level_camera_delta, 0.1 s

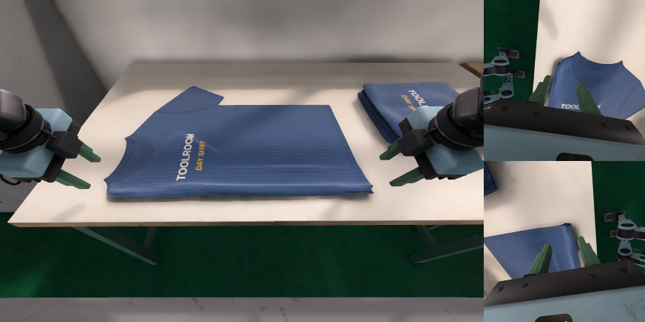R 312 314 226, 0 98 18, 0 18 -98, 50. L -316 313 219, 0 99 17, -1 -17 99, 50. Base. Head 0 52. Camera 1227, 0 79 62, 100 0 0

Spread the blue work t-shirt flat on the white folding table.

R500500500 L500500500 B510500500
